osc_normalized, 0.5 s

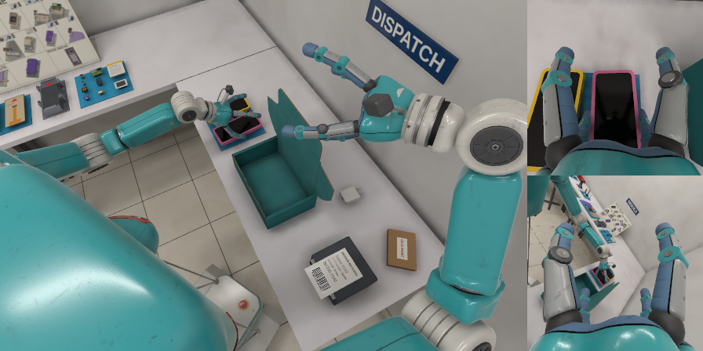R 424 -152 488, -3 98 -21, 100 2 -4, 126, tips 0 -73 123, 72 0 123, 0 72 123, -72 0 123. L 623 188 60, 68 -36 -64, 7 -83 55, 122, tips 0 73 123, 73 0 123, 0 -62 123, -61 0 124. Base. Camera 138 -277 792, 39 33 -86, 56 -83 -6

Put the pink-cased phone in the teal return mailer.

[0.000, 0.000, 0.000, 0.000, 0.000, 0.000, -1.00, 0.000, 0.000, 0.000, 0.000, 0.000, 0.000, 0.000, 0.000, 0.000, 0.000, 0.000, 0.000, -0.009, -0.012, 0.155, -0.002, 0.001, -0.118, -0.69, 0.000, 0.000, 0.000, 0.000, 0.000, 0.000, 0.000, 0.000, 0.000, 0.000, 0.000, 0.000, 0.000, 0.000, 0.000]
